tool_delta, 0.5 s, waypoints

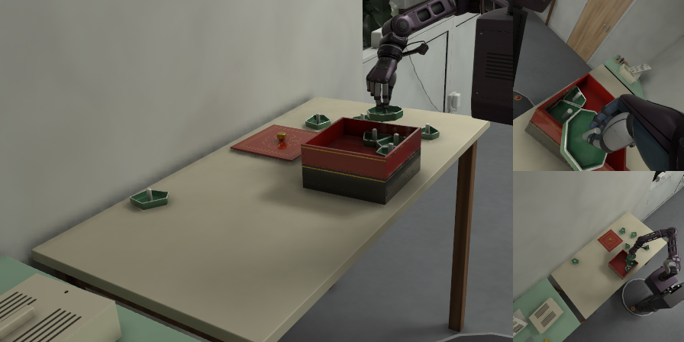R 298 497 1531, -2 100 -4, -56 -5 -83, 6, tips 13 30 105, 20 47 105, 5 49 105, -9 35 51, -18 34 46. Base. Camera 673, -3 40 92, 100 8 0

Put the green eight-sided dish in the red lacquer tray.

R482607509499501489494t500506498i499497499m500498499r500500500l500500500 B500500500
